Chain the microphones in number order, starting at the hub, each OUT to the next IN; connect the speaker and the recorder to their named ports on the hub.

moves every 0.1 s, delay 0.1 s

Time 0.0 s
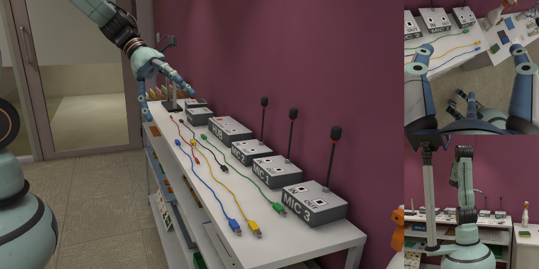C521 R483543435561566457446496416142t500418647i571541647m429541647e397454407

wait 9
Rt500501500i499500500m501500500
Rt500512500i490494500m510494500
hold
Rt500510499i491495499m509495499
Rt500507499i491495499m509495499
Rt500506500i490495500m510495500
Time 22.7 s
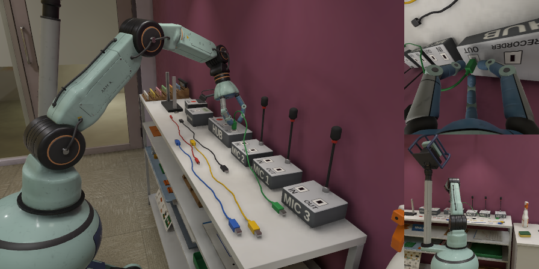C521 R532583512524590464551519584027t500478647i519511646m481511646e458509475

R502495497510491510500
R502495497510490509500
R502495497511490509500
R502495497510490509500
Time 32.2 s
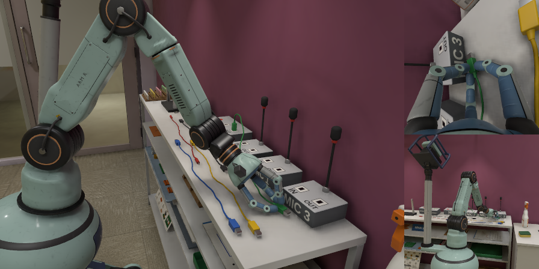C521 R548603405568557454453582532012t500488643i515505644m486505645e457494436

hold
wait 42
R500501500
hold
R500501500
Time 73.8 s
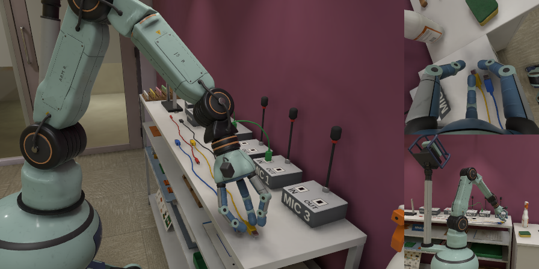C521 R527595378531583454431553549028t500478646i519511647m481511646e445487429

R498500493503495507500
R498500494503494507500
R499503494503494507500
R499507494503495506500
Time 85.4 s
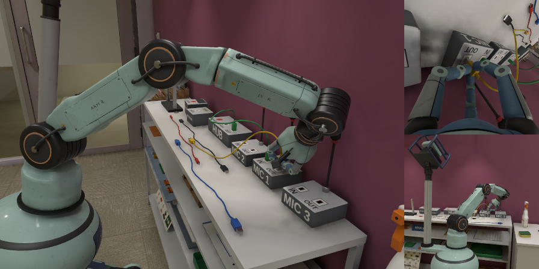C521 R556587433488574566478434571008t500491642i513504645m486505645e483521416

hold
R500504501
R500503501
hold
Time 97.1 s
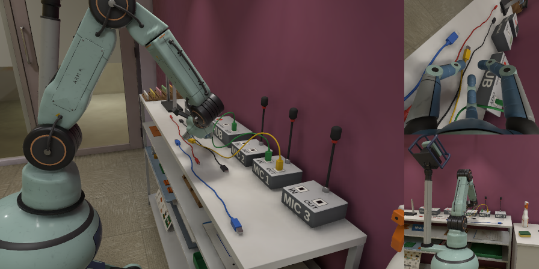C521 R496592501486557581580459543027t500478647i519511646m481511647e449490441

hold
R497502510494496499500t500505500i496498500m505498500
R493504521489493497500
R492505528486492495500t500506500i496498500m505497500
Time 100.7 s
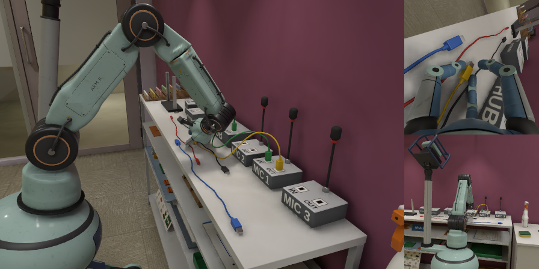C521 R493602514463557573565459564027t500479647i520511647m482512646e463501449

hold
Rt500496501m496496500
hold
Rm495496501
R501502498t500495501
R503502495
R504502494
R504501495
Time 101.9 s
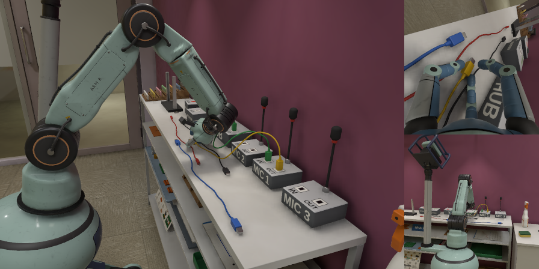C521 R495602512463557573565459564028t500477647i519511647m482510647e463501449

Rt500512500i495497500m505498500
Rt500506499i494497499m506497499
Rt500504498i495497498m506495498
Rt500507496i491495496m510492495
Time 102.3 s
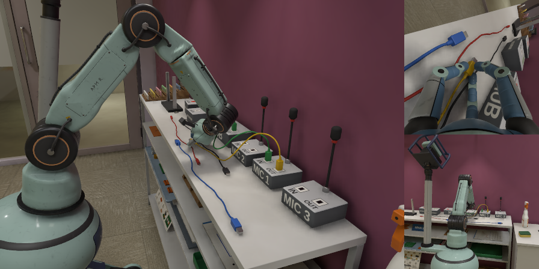C521 R495603512463557573565460564014t500485648i512507647m487510648e464501449

Rt500511495i489493494m514489492
hold
Ri494497496
R500501500i495497497
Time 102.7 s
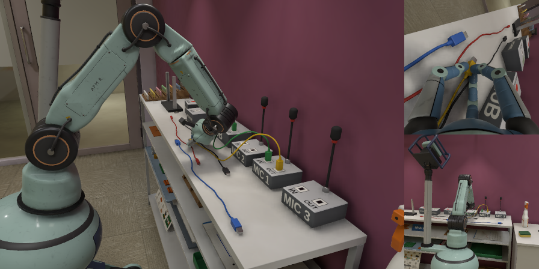C521 R495603512463557573565460564007t500485647i505503644m489510647e464501449

hold
R500501500
R500502500
hold
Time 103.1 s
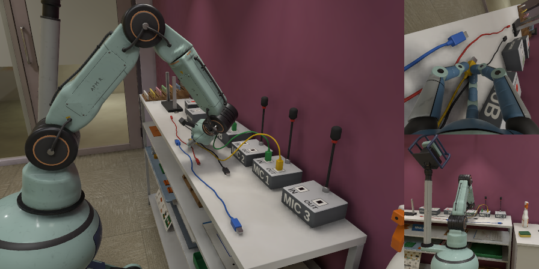C521 R495603512463557573565460564007t500486647i505503643m489510647e464501449

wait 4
R500501500
R500497500
R500493500
R500488500
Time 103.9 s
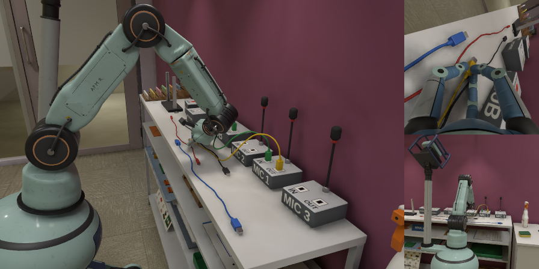C521 R495602512463557573565460564007t500486647i504503643m489510647e464501449

R500486500
R500486500
R500488501
R500492500
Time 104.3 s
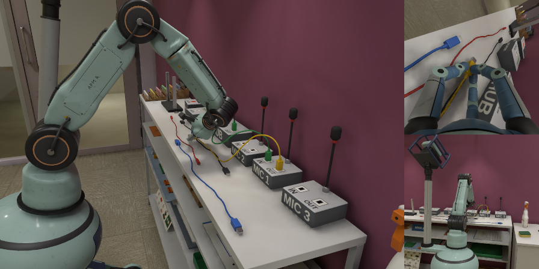C521 R495597512463558573565460564007t500486647i504503643m489510647e460498448

R500497500
hold
hold
R503493498494500498500t500513493i491495494m516487489
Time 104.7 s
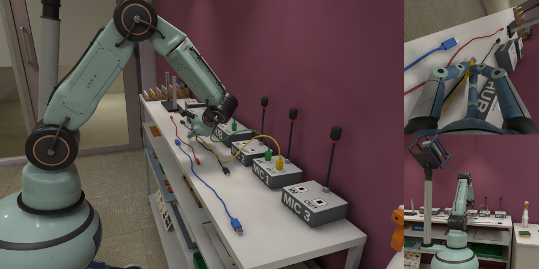C521 R495595512463558573565460564007t500486647i504503643m489510647e459498447

R507486497488501495500t500514493m517486489
R509482496485502494500
R509482495484502494500m517486488
R511482494484502493500
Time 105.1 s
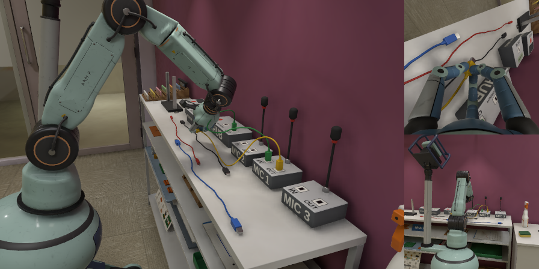C521 R498589510469572562564468570006t500486647i503502643m490510647e453493447

R512483493484503493500
R512485492484503493500
R513487492484503493500
R514489491484503493500
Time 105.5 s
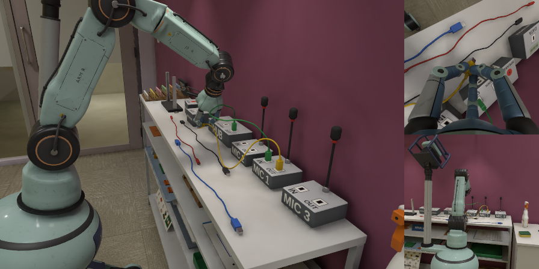C521 R503583506479588544564479574006t500486647i503502643m490510647e446489446

R514490490484503493500
R514491489484503492500
R515493489484502492500
R515494489485502492500
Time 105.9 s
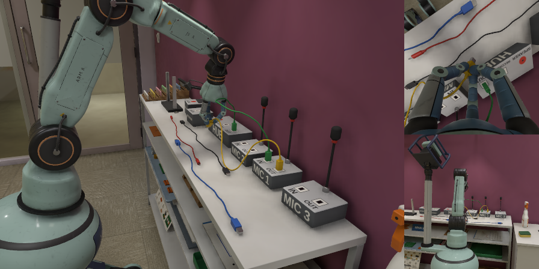C521 R510579501491597522566489574006t500486647i503502643m490510647e444489447

R515495489485503492500
R515496489484503492500
R515497489484503492500
R516498489485503491500
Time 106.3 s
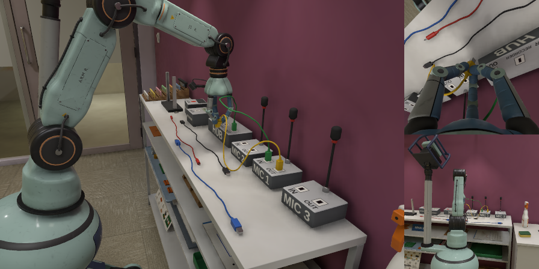C521 R517577495503600499568499573006t500486647i503502643m490510647e445490450

R516499489485503491500
R516501489485503491500
R517503490484503491500
R517505491485503491500
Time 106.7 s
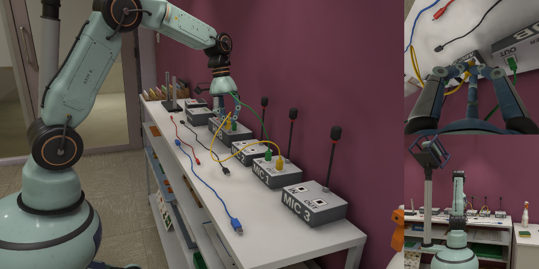C521 R524576489515596476572506569006t500486647i503502643m490510647e448492454

R517508493486503491500
R517508496488502492500
R519508498490502494500
R518507501
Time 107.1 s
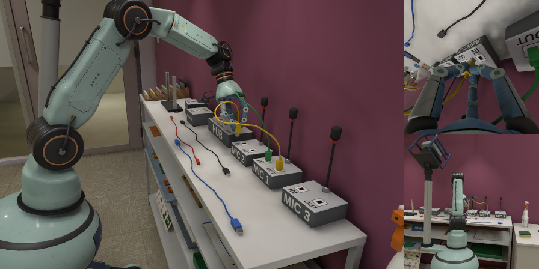C521 R532579486525587457576510564005t500486647i503502643m490510647e452497460

R515506503498500499500
R509503503
R504501501500500499500
hold
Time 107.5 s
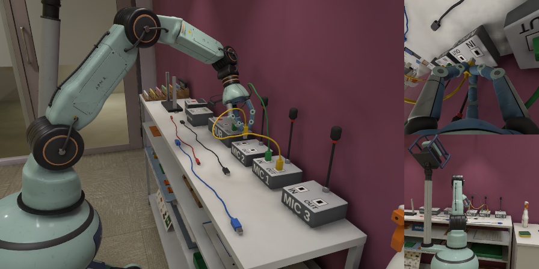C521 R538581487526585454577511563005t500486647i503502643m490510647e457502464

hold
hold
hold
hold
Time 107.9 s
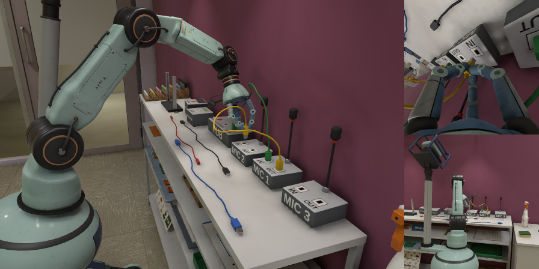C521 R538581487526585454577511563005t500486647i503502643m490510647e457502464

hold
hold
hold
hold
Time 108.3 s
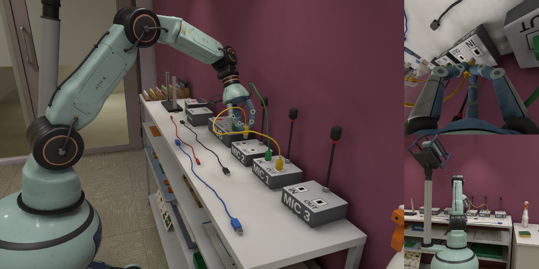C521 R538581487526585454577511563005t500486647i503502643m490510647e457502464

hold
hold
hold
hold
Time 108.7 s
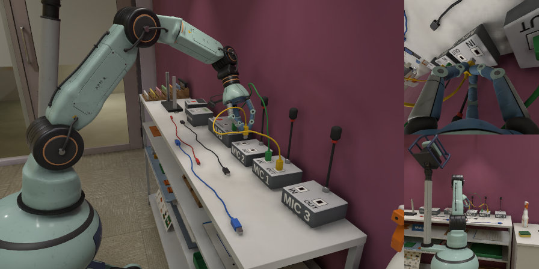C521 R538581487526585454577511563005t500486647i503502643m490510647e457502464

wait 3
R499506501503499501500
R498512501506499502500
R498511500504499502500
R499507500
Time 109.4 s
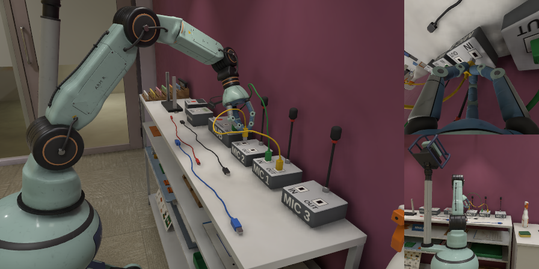C521 R538584487526587458576509564005t500486647i503502643m490510647e457501463

R500506501
R500507501501500500500
R500507500
R500506500
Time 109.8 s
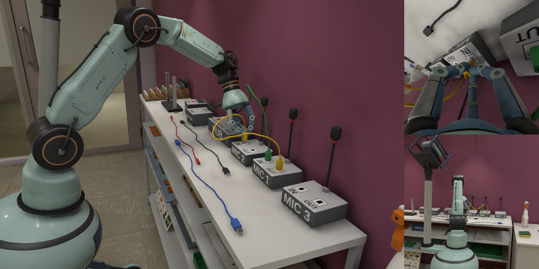C521 R537587488525588459575508565005t500486647i503502642m490510647e457502463

R500506500
hold
hold
hold
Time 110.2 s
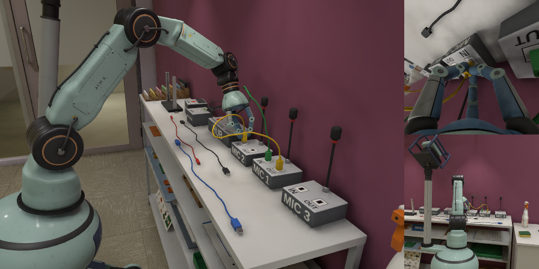C521 R537588488525588460576508565005t500486647i503502642m490510647e458502463

R501502499t500513494i495497497m514487491
R501501499t500509496i497498498m509491494
Rt500503499i499499500m503497499
R500501500t500499500i501501500m499500500
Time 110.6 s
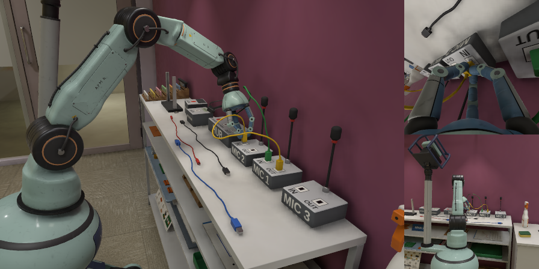C521 R537588487525588460575508565005t500486647i503502642m490510647e458502463

Rt500497500i503502500m498501500
Rt500495499i505503500m496502499
Rt500492499i512507502m492502499
Rt500494499i512507503m493500499
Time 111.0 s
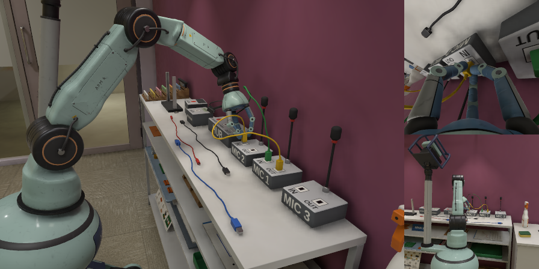C521 R537588487525588460575508565011t500482647i505503642m488512647e458502463

R500499500t500498500i510505503m495499500
Ri506503502
Ri503502502
hold
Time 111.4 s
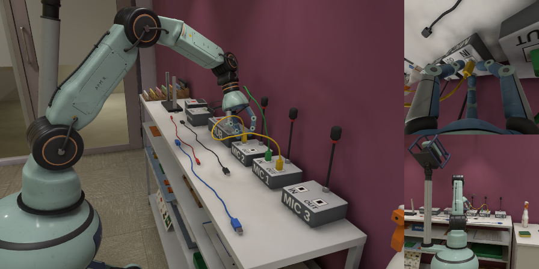C521 R537588487525588460575508565027t500477646i517510645m481512646e458502463

R500499500
R500499500500499501500
R501497499502495503500
R501496497505490505500
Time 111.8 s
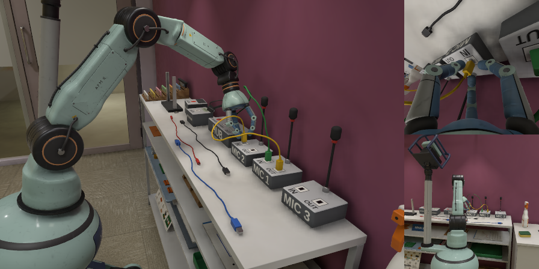C521 R537587488525588460574509566028t500478646i519511647m481511647e458502463

R501495496506487507500
R501495497506486508500
R502495497507485508500
R502495497507485508500
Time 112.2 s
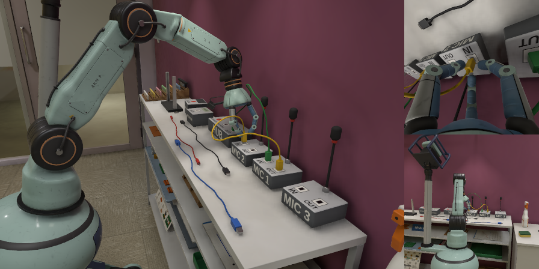C521 R538585487522594473559509581028t500478646i519511647m481511647e456499459

R501495496507486508500
R501495497507485508500
R502495497507485508500
R502495497507486507500
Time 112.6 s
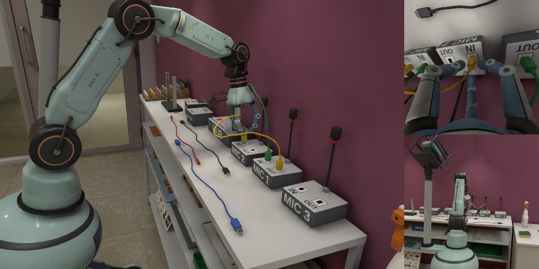C521 R538583486515598488538506592028t500478646i519511647m481511647e456497454

R502496498506488506500
R501497498504489506500
R500498499502494504500
R500499499501498501500
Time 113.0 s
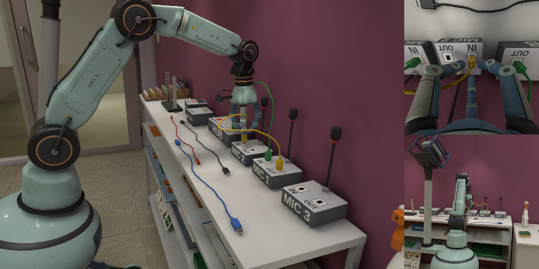C521 R538582485507600497521501598028t500478646i519511647m481511647e458498452

hold
hold
hold
hold
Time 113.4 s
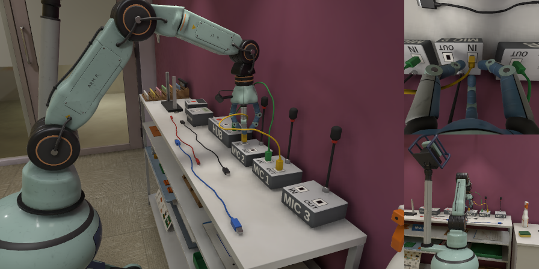C521 R538582485507600498520501598028t500478646i519511647m481511647e458497451

hold
Rt500501500i499499500m501499500
R500501500t500505500i496497500m504497500
R500501499
Rt500505500i496497500m504497500
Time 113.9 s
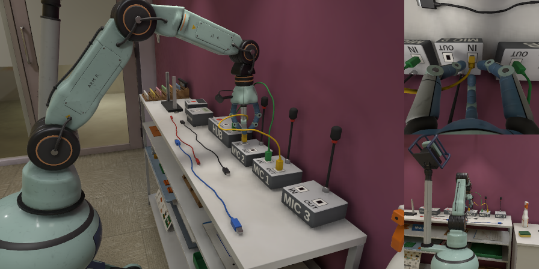C521 R538582485507600498520501598023t500481647i517510647m483510647e458497452

Rt500505500i495497500m504498500
Rt500505500i495498500m505498500
Rt500505500i495498500m505498500
Rt500505500i495497500m505497500
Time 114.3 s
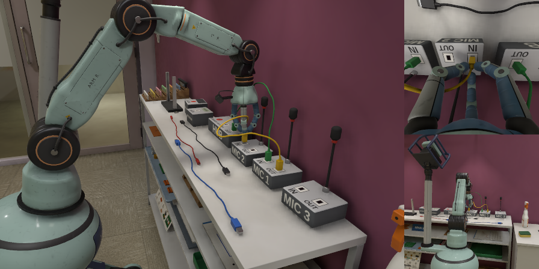C521 R538582485507600498520501598011t500487647i512507647m488507647e458497451

Rt500505500i495497500m505497500
Rt500505500i495497500m505497500
R501501501t500505500i499499500m505497500
R501506501t500506499i500499499m501499499
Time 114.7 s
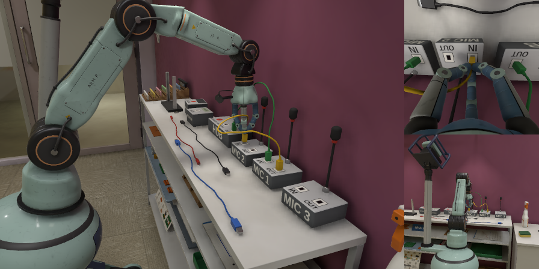C521 R538582485507600498520501598002t500491647i508505648m492505648e458497451

R500512500t500509495i487492493m512493493
R500516500t500516490i477486485m521487485
R500519500500500501500t500522485i470482477m529483477
R501522500t500522486
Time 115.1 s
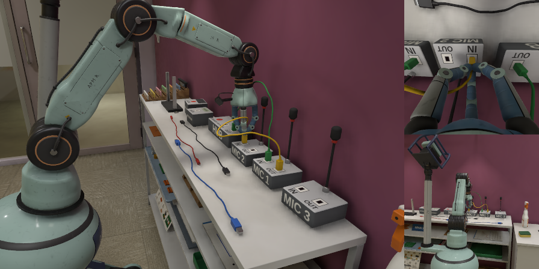C521 R538584485507600498520500598000t500493647i508504647m493504647e458498452

R501524500m528484478
hold
R501524500
hold
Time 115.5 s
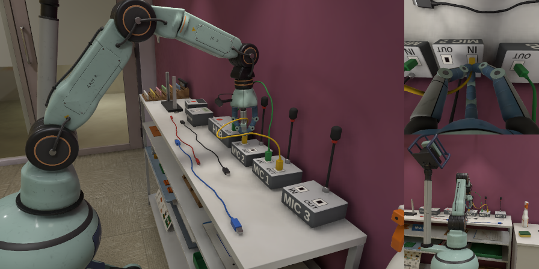C521 R538584485507600499520500598000t500493646i507504646m492503647e459498452

R501524501
hold
R501524501
hold
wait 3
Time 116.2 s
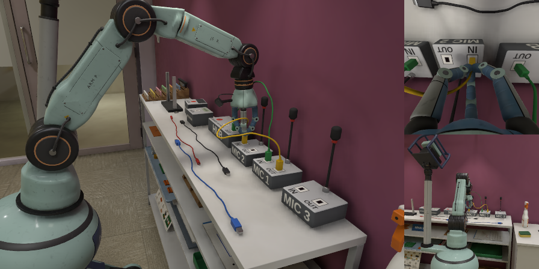C521 R538584484508600499520500598000t500493646i507504646m492503647e459498452

hold
R501518501
R501512501t500524484i469482475m532483474
R501506501t500516489i478487483m523489482
